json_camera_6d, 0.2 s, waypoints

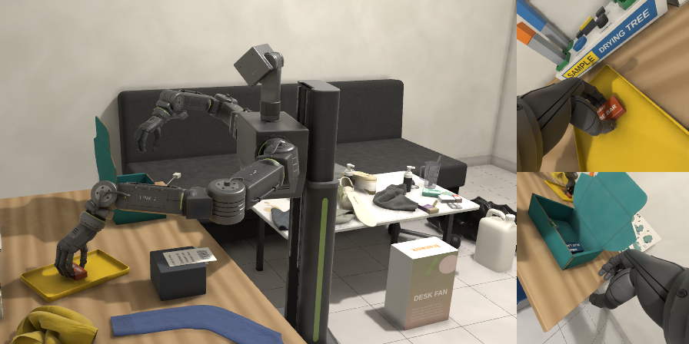R -386 -81 2113, -13 98 17, -63 5 -78, 35, tips 12 15 104, 18 63 105, 3 63 106, -11 64 102, -23 66 92. L -458 239 1483, -3 95 31, 76 -18 62, 28, tips 13 -18 105, 18 -58 106, 3 -58 105, -10 -57 102, -23 -54 92. Base. Camera 1499, 3 -95 -31
{"right": {"position": [-0.386, -0.081, 2.113], "rotation": [0.765, 0.213, -0.607, -0.630, 0.052, -0.775], "gripper": 0.035, "thumb": [0.012, 0.015, 0.104], "index": [0.018, 0.063, 0.105], "middle": [0.003, 0.063, 0.106], "ring": [-0.011, 0.064, 0.102], "little": [-0.023, 0.066, 0.092]}, "left": {"position": [-0.458, 0.239, 1.483], "rotation": [-0.644, -0.250, 0.723, 0.764, -0.178, 0.620], "gripper": 0.028, "thumb": [0.013, -0.018, 0.105], "index": [0.018, -0.058, 0.106], "middle": [0.003, -0.058, 0.105], "ring": [-0.010, -0.057, 0.102], "little": [-0.023, -0.054, 0.092]}, "base": [0.000, 0.000, 0.000]}

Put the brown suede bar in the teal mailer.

{"right": {"position": [-0.386, -0.081, 2.113], "rotation": [0.765, 0.214, -0.607, -0.630, 0.052, -0.775], "gripper": 0.036, "thumb": [0.012, 0.015, 0.105], "index": [0.018, 0.064, 0.105], "middle": [0.003, 0.063, 0.105], "ring": [-0.011, 0.064, 0.102], "little": [-0.023, 0.066, 0.092]}, "left": {"position": [-0.457, 0.198, 1.470], "rotation": [-0.644, -0.250, 0.723, 0.764, -0.178, 0.620], "gripper": 0.013, "thumb": [0.013, -0.030, 0.102], "index": [0.018, -0.051, 0.104], "middle": [0.003, -0.055, 0.105], "ring": [-0.010, -0.054, 0.102], "little": [-0.023, -0.054, 0.092]}, "base": [0.000, 0.000, 0.000]}
